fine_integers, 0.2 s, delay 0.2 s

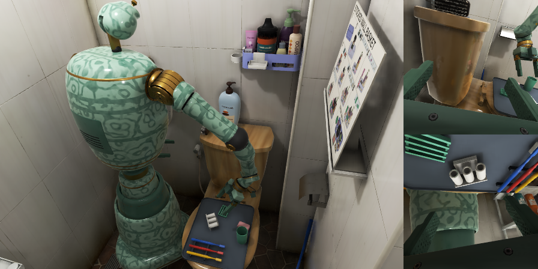R 141 -401 140, -45 46 -77, -72 -70 0, 97. L 262 5 236, 46 -89 0, -89 -46 -1, 106. Base. Camera -608 -885 1228, 64 49 -60, 56 -83 -7
14124,-40100,13993,-25112,10602,9143,9732,26219,511,23633,15443,-9576,15603,10595,0,0,0

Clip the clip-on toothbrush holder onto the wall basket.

14070,-40103,13379,-25135,10626,9144,9732,26205,533,23049,15442,-9571,15603,10595,-4,-1,0
